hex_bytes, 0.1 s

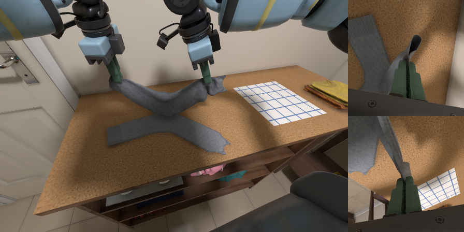R 97 187 347, 38 92 11, 3 -13 99, 2. L -171 191 361, 1 99 14, 5 -14 99, 3. Base. Head -19 45. Camera 1193, 0 70 71, 100 0 0

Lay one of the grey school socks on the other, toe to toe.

85576B88C7DE7E583DFFF80676789A7B3808801FFF800800800800800
